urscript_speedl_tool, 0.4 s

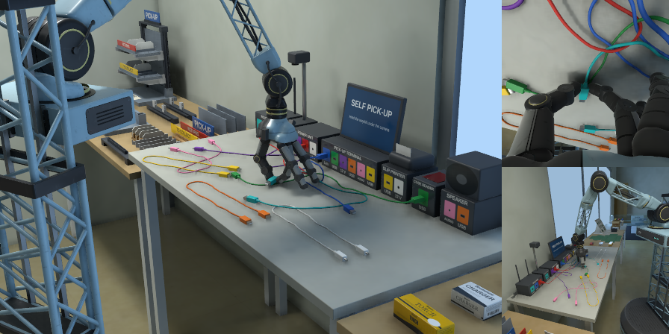R 46 680 1850, -4 100 -5, 82 1 -57, 10, tips 0 -19 175, 30 114 165, 0 14 177, -30 112 167. Base. Camera 705, -1 33 94, 100 4 0

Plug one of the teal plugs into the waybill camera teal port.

speedl(in_tool([-0.005, 0.000, -0.075, 0.00, 0.00, 0.00]), a=5)
rq_move(254)
set_thumb([0.000, 0.000, 0.000])
set_index([0.000, -0.025, 0.015])
set_middle([0.000, 0.000, 0.000])
set_ring([0.000, -0.017, 0.011])
set_base([0.000, 0.000, 0.000])
